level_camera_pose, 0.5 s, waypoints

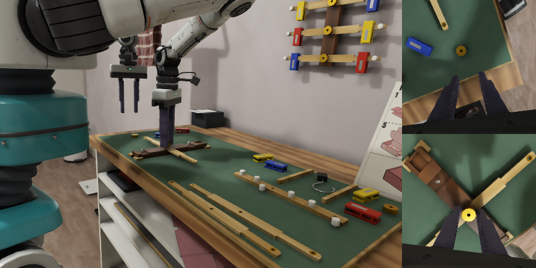R -98 232 845, 0 100 0, -26 0 -97, 33. L -267 167 1053, -1 100 0, -92 0 -38, 38. Base. Camera 279, 1 23 97, 100 -4 0
R476558461500600500474500403033 L433542513499600500408500462038 B500500500

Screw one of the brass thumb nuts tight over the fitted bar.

R476558461500600500574500433033
